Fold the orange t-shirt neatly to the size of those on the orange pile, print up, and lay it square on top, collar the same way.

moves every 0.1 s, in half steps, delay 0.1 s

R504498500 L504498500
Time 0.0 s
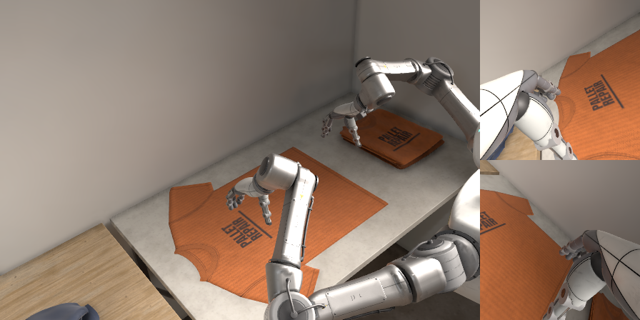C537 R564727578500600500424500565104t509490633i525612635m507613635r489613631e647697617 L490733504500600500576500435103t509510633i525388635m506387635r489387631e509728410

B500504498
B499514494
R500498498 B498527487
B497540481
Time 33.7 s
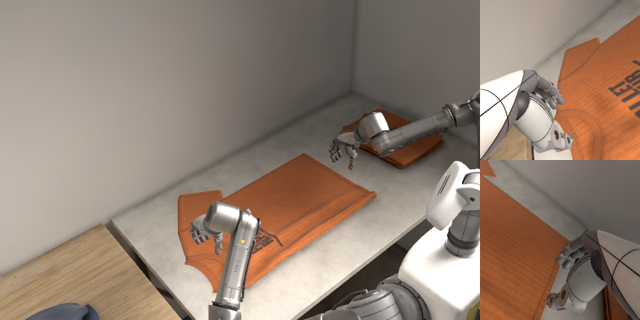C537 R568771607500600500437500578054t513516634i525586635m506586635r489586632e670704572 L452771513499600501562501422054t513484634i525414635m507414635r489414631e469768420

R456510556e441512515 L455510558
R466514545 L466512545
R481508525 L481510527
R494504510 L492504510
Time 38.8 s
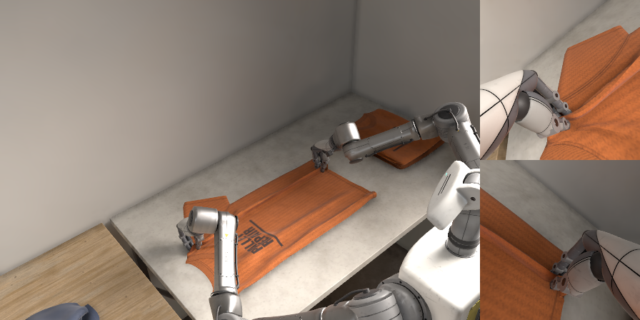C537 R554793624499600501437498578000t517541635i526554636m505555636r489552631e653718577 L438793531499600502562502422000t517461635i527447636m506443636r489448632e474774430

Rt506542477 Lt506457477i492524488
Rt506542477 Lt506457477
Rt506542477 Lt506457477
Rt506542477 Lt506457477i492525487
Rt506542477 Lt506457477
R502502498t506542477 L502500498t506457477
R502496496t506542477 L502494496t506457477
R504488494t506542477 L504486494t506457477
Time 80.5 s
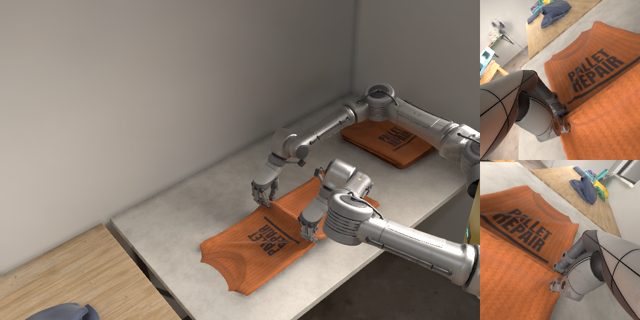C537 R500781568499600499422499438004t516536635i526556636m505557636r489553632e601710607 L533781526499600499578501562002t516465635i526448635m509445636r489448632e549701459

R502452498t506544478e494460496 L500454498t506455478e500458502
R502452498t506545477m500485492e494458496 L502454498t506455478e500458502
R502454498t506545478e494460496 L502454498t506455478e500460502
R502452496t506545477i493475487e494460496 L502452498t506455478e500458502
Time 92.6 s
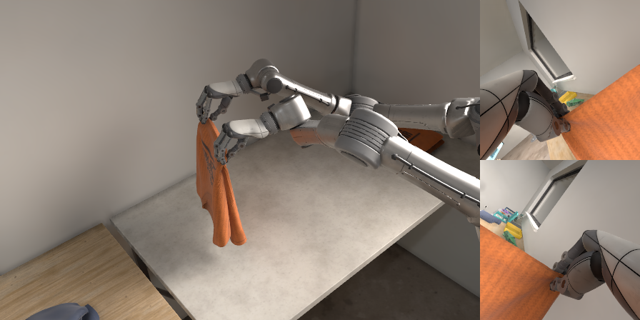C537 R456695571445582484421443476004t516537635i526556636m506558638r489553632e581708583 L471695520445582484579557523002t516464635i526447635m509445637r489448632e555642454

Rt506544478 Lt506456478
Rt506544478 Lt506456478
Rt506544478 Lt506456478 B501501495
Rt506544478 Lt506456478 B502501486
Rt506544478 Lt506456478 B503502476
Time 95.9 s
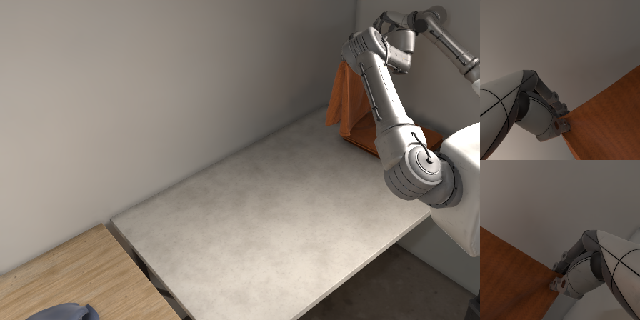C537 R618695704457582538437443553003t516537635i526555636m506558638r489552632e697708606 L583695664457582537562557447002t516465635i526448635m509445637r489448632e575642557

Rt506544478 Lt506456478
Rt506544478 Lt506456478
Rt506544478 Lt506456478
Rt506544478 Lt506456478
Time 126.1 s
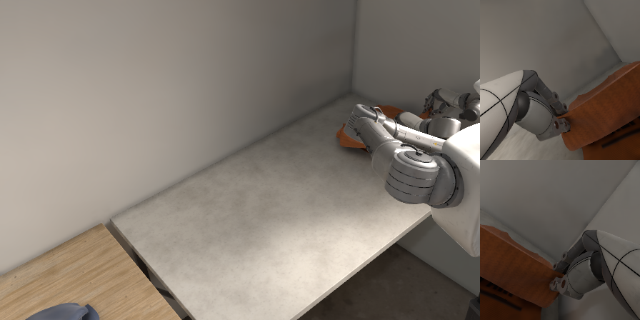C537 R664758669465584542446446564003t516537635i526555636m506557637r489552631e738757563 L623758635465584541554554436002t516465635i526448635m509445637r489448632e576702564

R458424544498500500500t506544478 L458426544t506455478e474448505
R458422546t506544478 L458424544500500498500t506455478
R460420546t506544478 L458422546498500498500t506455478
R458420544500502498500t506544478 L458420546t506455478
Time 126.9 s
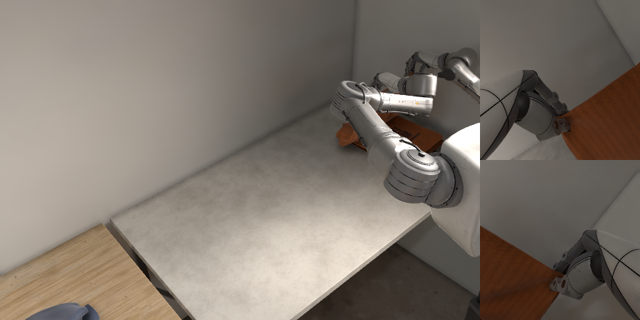C537 R647727690466585540445448565003t516537635i526555636m506557637r489552631e720737590 L606727655466585540555553435002t516465635i526448635m509445637r489448632e566681564

R464422538t506544478 L464424537500500498500t506455478
R466424535500500498500t506544478 L467424533500500498500t506455478
R469426531t506544478 L469426531t506455478
R473430525t506544478 L473432525t506455478
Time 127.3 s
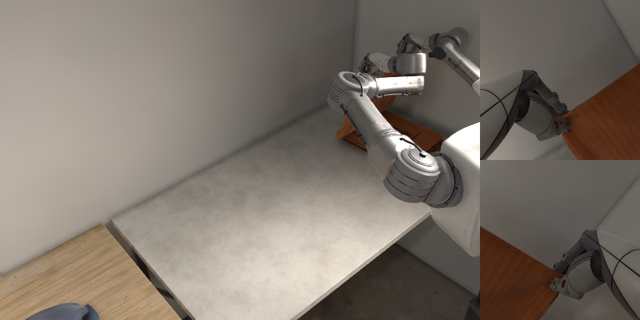C537 R640712698467586539444449565003t516537635i526555636m506557637r489552631e711723599 L599712663467586539555551434002t516465635i526448635m509445637r489448632e565675564

R477436521500502500500t506544478 L475438521500500498500t506455478e508468498
R476444507t506544478 L474446509500502498500t506455478
R471452487498504498500t506544478 L466450493500504500500t506455478
R463464470498506498500t506544478 L457464478498506500500t506455478
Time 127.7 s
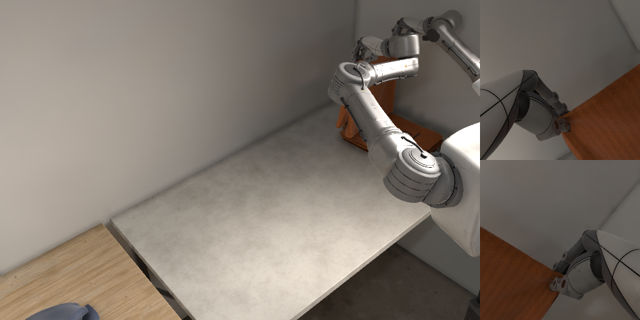C537 R635699702467586539445449566003t516537635i526555636m506557637r489552631e705715603 L594700668468586539555551434002t516465635i526448635m509445637r489448632e562668562

R458472464500508498500t506544478 L449474472498506498500t506455478
R452486462500508498500t506544478 L445486470498506498500t506455478
R448490460498508498500t506544478 L441492471498508498500t506455478e435492473
R444494456498508498500t506544478 L435496469498510498500t506455478
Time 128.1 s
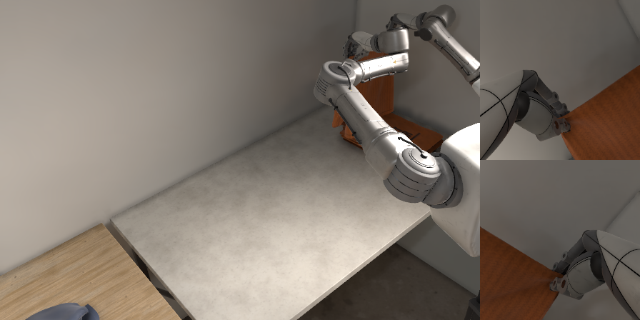C537 R626695695471587540448451570003t516537635i526555636m506557637r489552631e699715604 L583695662470587539552549431002t516465635i526448635m509445637r489448632e549665557

R442494451498508498500t506544478 L431496465498510498500t506455478
R438498449498510500500t506544478 L430498463498510498500t506455478
R436498449498510500500t506544478 L426498463498508498500t506455478e430504457
R436502447498510498500t506544478 L425502465496510498500t506455478e432502453
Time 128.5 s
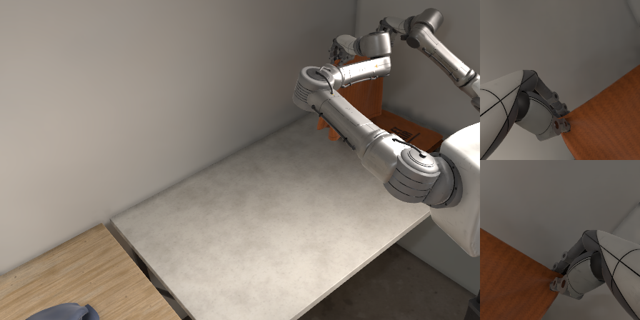C537 R614695685474588540452452574003t516537635i526555636m506557637r489552631e691718603 L569695656474588541548548426002t516465635i526448635m509445637r489448632e532665548

R436502447498510498500t506544478 L425504465496510500500t506455478e434502449
R434504447498510498500t506544478 L426504463498510500500t506455478e438502447
R434504447498510498500t506544478 L426504463498510498500t506455478
R436504449496510498500t506544478 L427504465498510498500t506455478
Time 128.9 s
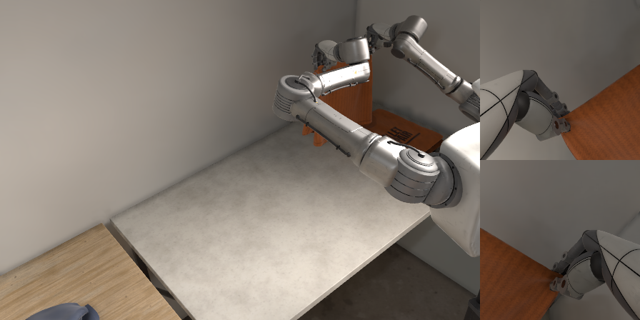C537 R600696675478589541457454578003t516537635i526555636m506557637r489552631e680719601 L553696649478589541543546423002t516465635i526448635m509445637r489448632e518665536

R438506451496510498500t506544478 L431504467498510498500t506455478
R442506453498508500500t506544478 L435506467498510500500t506455478
R446506454498508500500t506544478 L439506469496508500500t506455478e464502452
R452506458498508498500t506544478 L443506472496508500500t506455478e468498453
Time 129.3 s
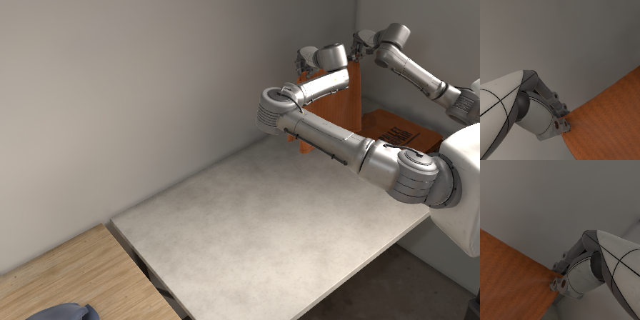C537 R587698665481590540462455581003t516537635i526555636m506557637r489552631e668720598 L539698642481589541538545419002t516465635i526448635m509445637r489448632e508666524

R456506462498508498500t506544478 L449504474498508498500t506455478e474500459
R461508466498506500500t506544478 L455506476498506498500t506455478
R465506470498506500500t506544478e472490493 L463506480498504500500t506455478
R479504479t506544478e486486499 L477504487498504500500t506455478
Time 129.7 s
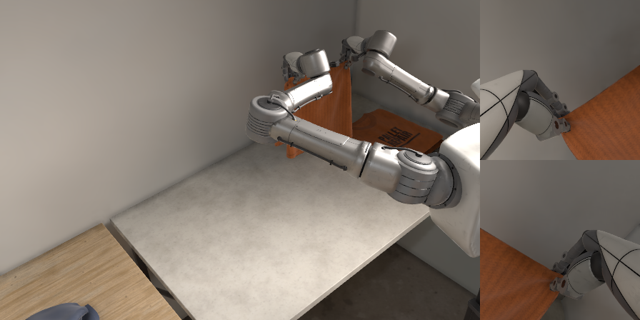C537 R577700657484590540466457584003t516537635i526555636m506557637r489552631e661719596 L528700637484590540534543416002t516465635i526448635m509445637r489448632e503666515

R494500490498502500500t506544478 L492500494t506455478
Rt506544478 Lt506455478
Rt506544478 Lt506455478
Rt506544478 Lt506455478
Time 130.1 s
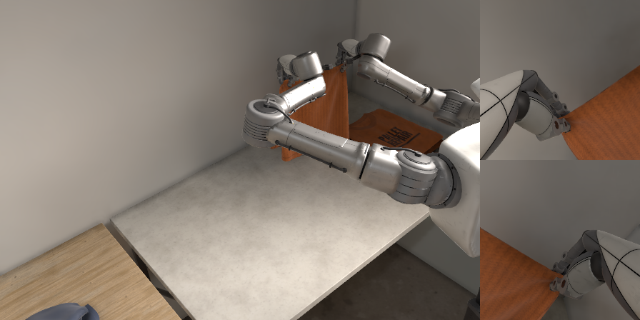C537 R575700656485591539467458585003t516537635i526555636m506557637r489552631e660718596 L526700636485591539533542416002t516465635i526448635m509445637r489448632e502666513

Rt506544478 Lt506455478
Rt506544478 Lt506455478
R504498498t506544478 L506496498t506455478
R506498500t506544478 Lt506455478
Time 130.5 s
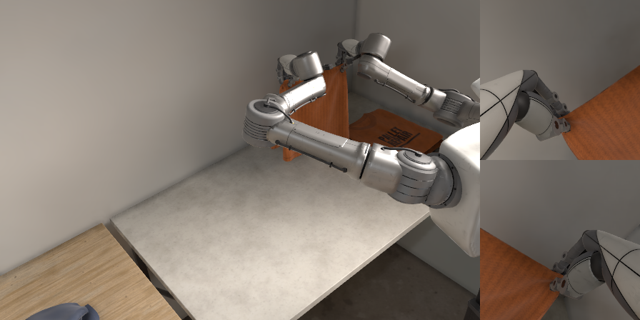C537 R575700656485591539467458584003t516537635i526555636m506557637r489552631e660718596 L525700636485591539533542416002t516465635i526448635m509445637r489448632e502666513

Rt506544478 Lt506455478
Rt506544478 Lt506455478
Rt506544478 Lt506455478
Rt506544478 Lt506455478
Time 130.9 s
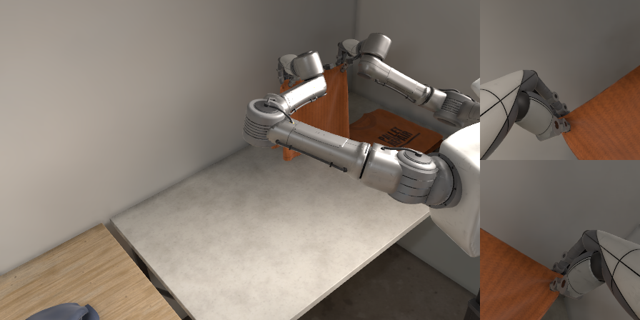C537 R575700656485591539467458584003t516537635i526555636m506557637r489552631e660718596 L526700636485591539533542416002t516465635i526448635m509445637r489448632e502666514

Rt506544478 Lt506455478
Rt506544478 Lt506455478
Rt506544478 Lt506455478
Rt506544478 Lt506455478
Rt506544478 Lt506455478
Rt506544478 Lt506455478
Rt506544478 Lt506455478
Rt506544478 Lt506455478 B499504503
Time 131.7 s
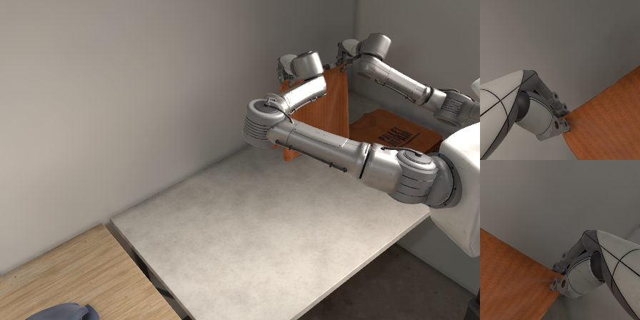C537 R575700656485591539467458584003t516537635i526555636m506557637r489552631e660718596 L526700636485591539533542416002t516465635i526448635m509445637r489448632e502666514

Rt506544478 Lt506455478 B495513509
Rt506544478 Lt506455478 B491525516
Rt506544478 Lt506455478 B486537524
Rt506544477 Lt506455478 B482547531
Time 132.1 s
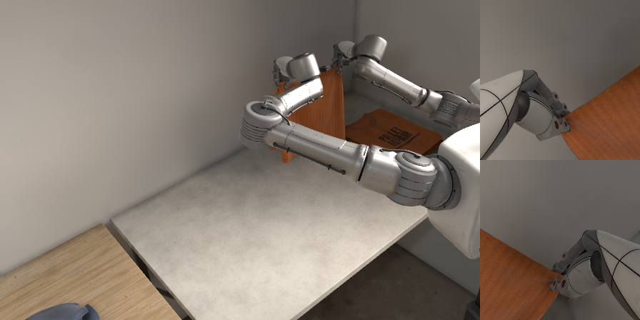C537 R565701650483591538464458583003t516537635i526555636m506557637r489552631e647718589 L516700628483591538536542417002t516465635i526448635m509445637r489448632e493666500

Rt506544477 Lt506455478 B479554535
Rt506544478 Lt506455478 B478559538
Rt506544478 Lt506455478 B477561540
Rt506544478 Lt506455478 B477560540
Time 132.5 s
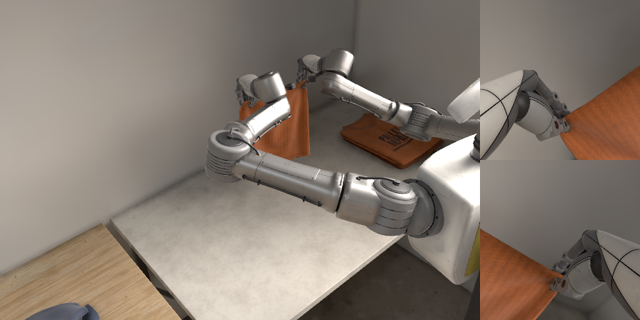C537 R527700621480591537455458579003t516537635i526555636m506557637r489552631e615718571 L481700595480591537545542421002t516465635i526448635m509445637r489448632e472666465

Rt506544477 Lt506455478 B478556538
R506496498t506544477 Lt506455478 B480551535
Rt506544478 Lt506455478 B483543529
Rt506544478 Lt506455478 B487533522
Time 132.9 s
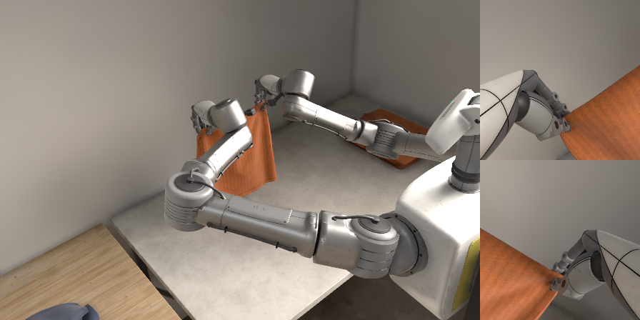C537 R493700590476591535447458574003t516537635i526555636m506557637r489552631e588718551 L450700558476591535553542426002t516465635i526448635m509445637r489448632e456666432

Rt506544478 Lt506455478 B492522515
Rt506544477 Lt506455478 B497510507
Rt506544477 Lt506455478
Rt506544478 Lt506455478
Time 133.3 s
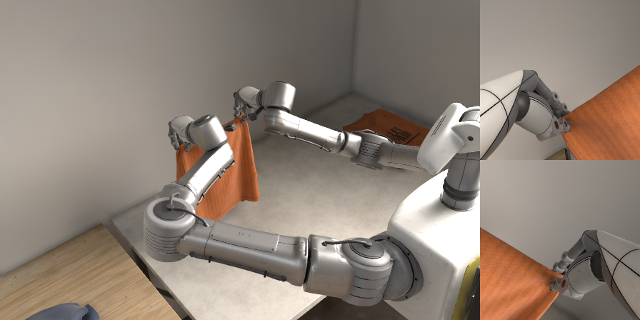C537 R483700579475591534445458572003t516537635i526555636m506557637r489552631e582718545 L441700546475591534555542428002t516465635i526448635m509445637r489448632e453666423

Rt506544478 Lt506455478
Rt506544478 Lt506455478
Rt506544477 Lt506455478
Rt506544477 Lt506455478
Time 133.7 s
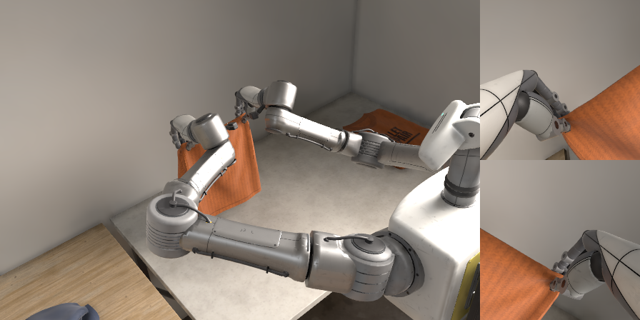C537 R483700579475591534445458572003t516537635i526555636m506557637r489552631e581718545 L441700547475591534555542428002t516465635i526448635m509445637r489448632e453666422

Rt506544478 Lt506455478
Rt506544478 Lt506455478
Rt506544478 Lt506455478
Rt506544477 Lt506455478
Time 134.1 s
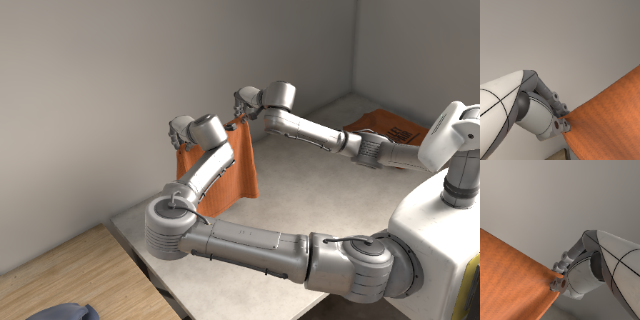C537 R483700580475591533445458572003t516537635i526555636m506557637r489552631e582718545 L441700547475591534555542428002t516465635i526448635m509445637r489448632e453666422

Rt506544477 Lt506455478
Rt506544478 Lt506455478
Rt506544478 Lt506455478
Rt506544478 Lt506455478
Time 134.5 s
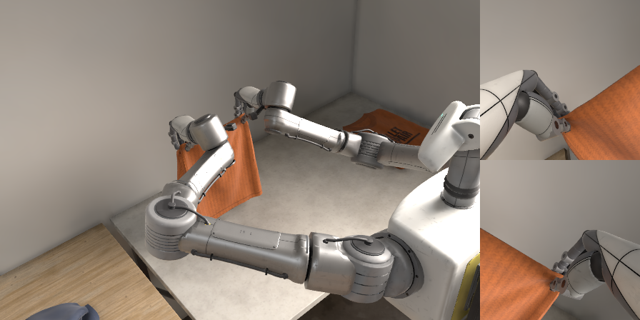C537 R483700579475591534445458572003t516537635i526555636m506557637r489552631e582718545 L441700546475591534555542428002t516465635i526448635m509445637r489448632e453666422

Rt506544477 Lt506455478
Rt506544477 Lt506455478
Rt506544478 Lt506455478
Rt506544478 Lt506455478
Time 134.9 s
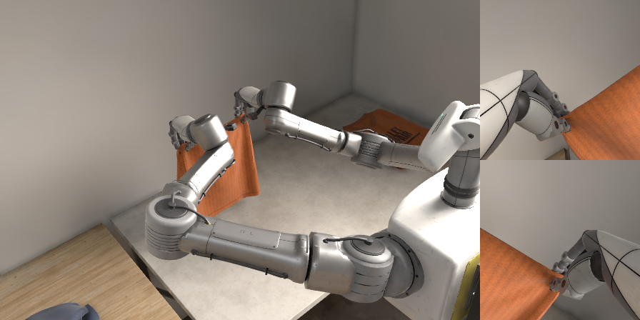C537 R483700579475591534445458572003t516537635i526555636m506557637r489552631e582718545 L441700547475591534555542428002t516465635i526448635m509445637r489448632e453666422

Rt506544478 Lt506455478
Rt506544477 Lt506455478
Rt506544477 Lt506455478
Rt506544478 Lt506455478
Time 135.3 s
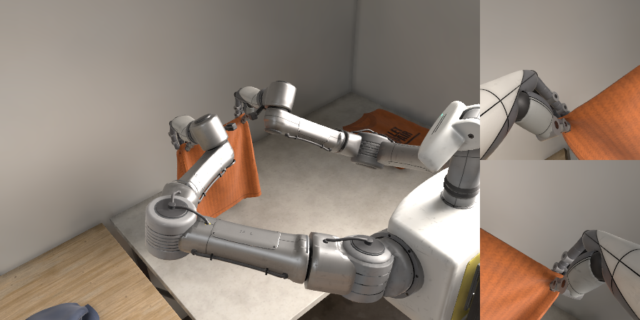C537 R483700579475591534445458572003t516537635i526555636m506557637r489552631e582718545 L441700547475591534555542428002t516465635i526448635m509445637r489448632e453666422

Rt506544478 Lt506455478
Rt506544478 Lt506455478
Rt506544477 Lt506455478
Rt506544477 Lt506455478
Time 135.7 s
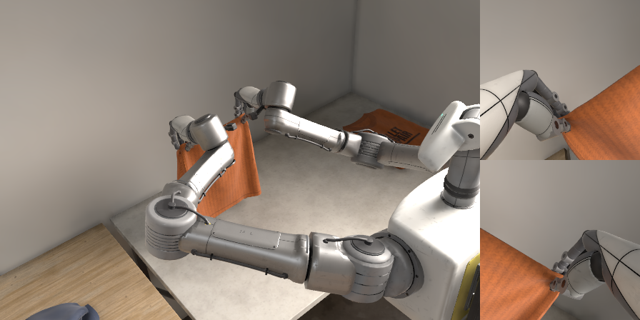C537 R483700579475591534445458572003t516537635i526555636m506557637r489552631e582718545 L441700547475591534555542428002t516465635i526448635m509445637r489448632e453666422

Rt506544478 Lt506455478
Rt506544478 Lt506455478
Rt506544478 Lt506455478
Rt506544477 Lt506455478
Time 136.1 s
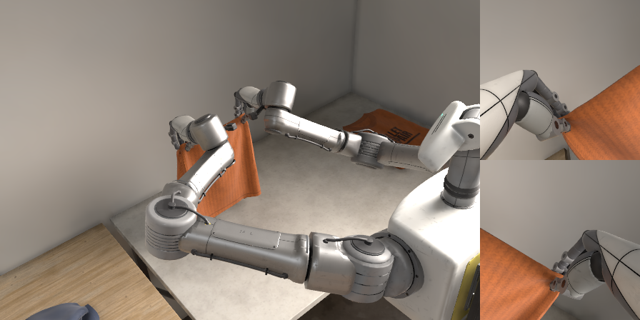C537 R483700579475591534445458572003t516537635i526555636m506557637r489552631e582718545 L441700547475591534555542428002t516465635i526448635m509445637r489448632e453666422

Rt506544477 Lt506455478
Rt506544478 Lt506455478
Rt506544478 Lt506455478
R510508500t506544478 L510508500t506455478
R518526501500498502500t506544477 L518524501500498500500t506455478
R522542503t506544477 L524540501t506455478
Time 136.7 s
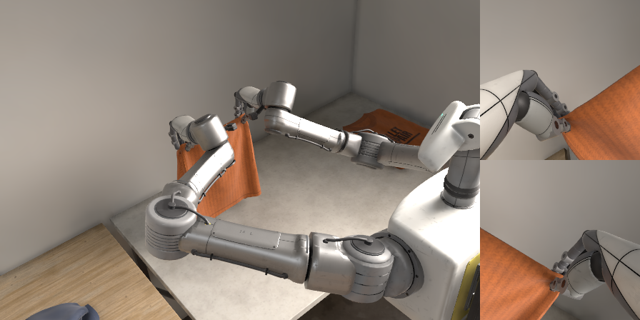C537 R484702579474591534445458572003t516537635i526555636m506557637r489552631e583720545 L442702547475591534555542428002t516465635i526448635m509445637r489448632e452668423

R524550505498498500500t506544478 L524550503498498500500t506455478
R524552501498500498500t506544478 L524552499t506455478
R522550495498500498500t506544478 L522550495498500498500t506455478
R523540485496500498500t506544477 L523540483498500498500t506455478e498518500
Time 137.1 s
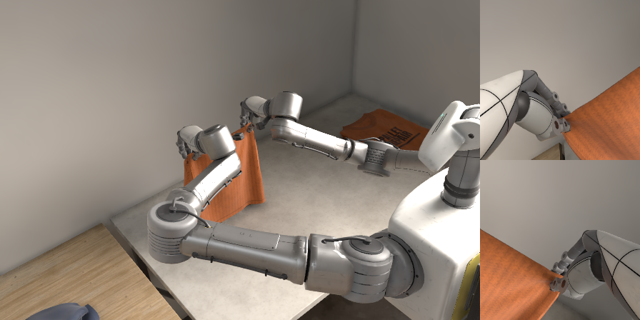C537 R488713580474591532444459572003t516537635i526555636m506557637r489552631e589729545 L447713547474591532556541429002t516465635i526448635m509445637r489448632e452674425

R525528473496500498500t506544477 L525530473496500498500t506455478e498506494
R532522463498500498500t506544478 L532520463t506455478
R536520458498500498500t506544478 L536518458496500498500t506455478
R538522454496500496500t506544477e518526493 L538522454t506455478
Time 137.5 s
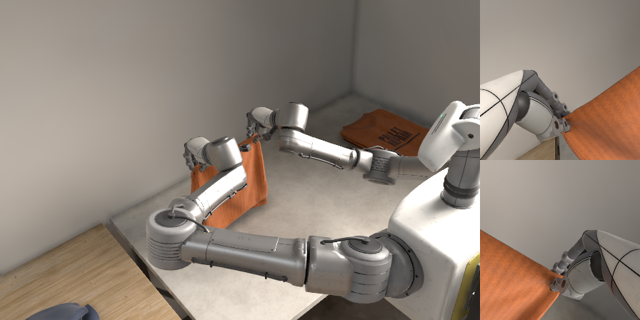C537 R494719574475592531443460572003t516537635i526555636m506557637r489551631e593736543 L452719541476592531557539428002t516465635i526448635m509445637r489448632e451675421

R538524454t506544477 L538524454496502498500t506455478
R538532454496500498500t506544477 L538532454t506455478
R538540454496500498500t506544477 L538540456496500498500t506455478
R538546454t506545477 L538546456t506455478e499520488
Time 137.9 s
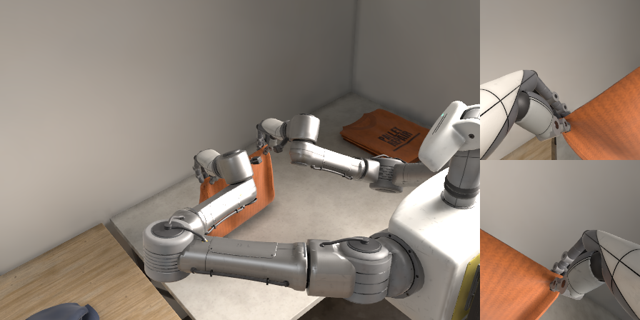C537 R501726564477593529443463573003t516537635i526555636m506557637r489551631e598743540 L459726531477593529557537427002t516465635i526448635m509445637r489448632e450679415

R538550456498500496500t506545477 L538550456496500498500t506455478e497520486
R538556456496500496500t506544477 L538556456t506455478e497528486
R538558456t506544477 L538558456496500498500t506455478
R538560456496500498500t506545477 L538560456496500498500t506455478
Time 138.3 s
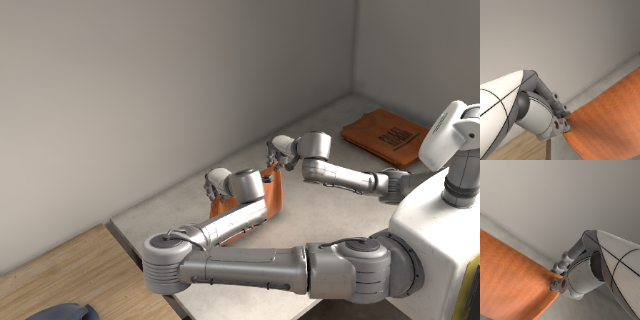C537 R509737554478594527442465574003t516537635i526555636m506557637r489551631e605753535 L467737522478594528558535426002t516465635i526448635m509445637r489448632e449684412

R536560456t506545477e539538476 L538560456496500498500t506455478
R536562456496500498500t506545477 L538562456t506455478
R538564456496500496500t506545477 L538562456498500498500t506455478
R538562456t506545477 L536562456496500498500t506455478e502540490
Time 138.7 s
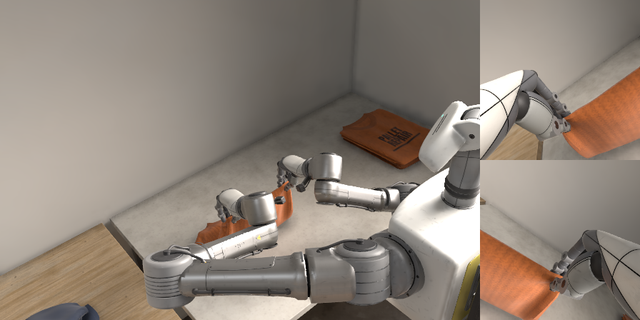C537 R516750545479594526442467574003t516537635i526555636m506557637r489551631e613762528 L474750512479594526558533426002t516465635i526448635m509445637r489448632e450694409

R536562456496500498500t506545477 L538562456496500498500t506455478e504542492
R536562456496500498500t506545477 L536562456496500498500t506455478e504540490
R536562458t506545477 L536562458t506455478
R536562460498500498500t506545477 L536562460498500498500t506455478
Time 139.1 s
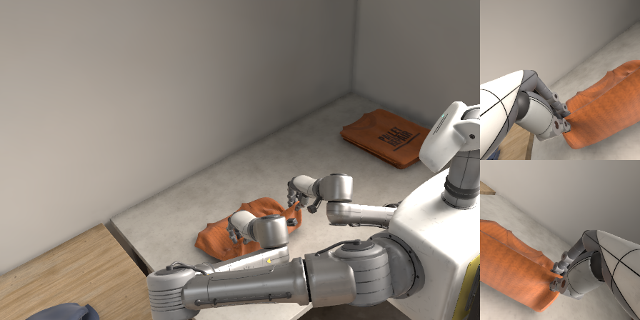C537 R523764536481595524441469575003t516537635i526555636m506557637r489551631e623770521 L481764503481595524559531425002t516465635i526448635m509445637r489448632e451703406

R534560459496500498500t506545477e543524472 L534562459496500498500t506455478
R532558461496500498500t506545477e541520476 L532558461496500498500t506455478
R530556465496500496500t506545477e539518476 L530556465t506455478
R527554469t506545477e535516473 L527552469498500498500t506455478
